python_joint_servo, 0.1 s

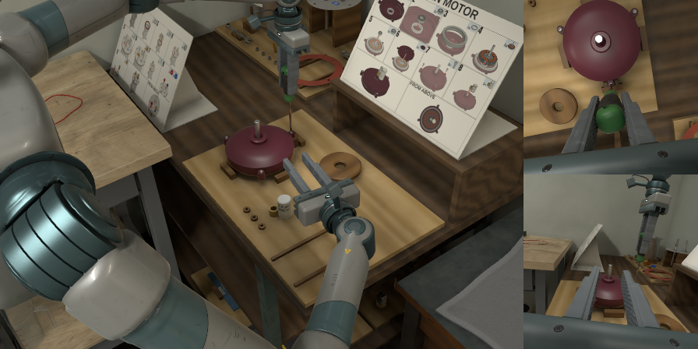R joints 28 23 -44 88 -59 42 -85, 601 62 200, 16 99 0, 99 -16 -1, 34. L joints 87 32 -98 60 -87 82 -156, 752 315 209, -5 1 -100, 7 100 0, 33. Torso joints 841. Base. Camera 50 -782 1055, 36 66 -66, 84 -54 -8
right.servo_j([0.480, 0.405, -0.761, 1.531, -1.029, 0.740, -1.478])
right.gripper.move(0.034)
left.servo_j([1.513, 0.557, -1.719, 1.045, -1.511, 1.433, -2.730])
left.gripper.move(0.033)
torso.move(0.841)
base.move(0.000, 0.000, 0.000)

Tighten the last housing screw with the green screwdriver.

right.servo_j([0.480, 0.406, -0.761, 1.534, -1.030, 0.739, -1.476])
left.servo_j([1.527, 0.565, -1.722, 1.056, -1.497, 1.433, -2.407])
left.gripper.move(0.000)
